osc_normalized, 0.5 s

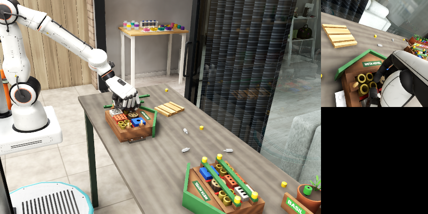R 493 -161 61, 1 1 -100, 70 -71 0, 7, tips 24 46 155, 25 85 157, 9 64 89, -14 61 79, -31 59 72. Base. Camera 46 -1358 720, 42 79 -44, 89 -45 4

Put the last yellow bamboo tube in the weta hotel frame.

[0.000, 0.000, 0.000, 0.000, 0.000, 0.000, 0.82, 0.001, -0.050, 0.014, -0.010, 0.059, 0.015, 0.000, -0.003, 0.013, 0.000, 0.000, 0.000, 0.000, 0.000, 0.000, 0.000, 0.000, 0.000]
